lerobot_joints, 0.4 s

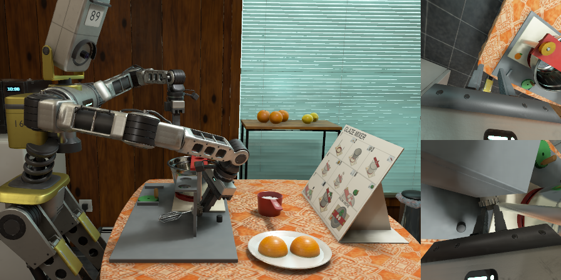R joints 84 22 -105 51 -58 89 -6, 496 -146 803, -42 26 -87, -42 80 43, 14. L joints 121 62 -110 116 -74 91 -114, 383 262 974, 0 0 -100, 25 -97 0, 32. Torso joints 345. Base. Camera 473 -1291 1227, 3 98 -19, 100 -3 1
{"right_j1.pos": 84.4, "right_j2.pos": 22.1, "right_j3.pos": -105.2, "right_j4.pos": 51.5, "right_j5.pos": -57.9, "right_j6.pos": 88.7, "right_j7.pos": -5.9, "right_grip.pos": 13, "left_j1.pos": 121.0, "left_j2.pos": 61.6, "left_j3.pos": -110.3, "left_j4.pos": 115.6, "left_j5.pos": -73.9, "left_j6.pos": 90.6, "left_j7.pos": -114.4, "left_grip.pos": 29, "t1.pos": 345.5, "forward.pos": 0.0, "left.pos": 0.0, "turn_left.pos": 0.0}

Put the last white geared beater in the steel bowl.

{"right_j1.pos": 87.6, "right_j2.pos": 27.5, "right_j3.pos": -103.6, "right_j4.pos": 59.7, "right_j5.pos": -58.8, "right_j6.pos": 84.2, "right_j7.pos": -3.9, "right_grip.pos": 0, "left_j1.pos": 121.1, "left_j2.pos": 61.7, "left_j3.pos": -110.3, "left_j4.pos": 115.7, "left_j5.pos": -73.9, "left_j6.pos": 90.6, "left_j7.pos": -114.4, "left_grip.pos": 29, "t1.pos": 345.5, "forward.pos": -0.1, "left.pos": 0.0, "turn_left.pos": 0.0}
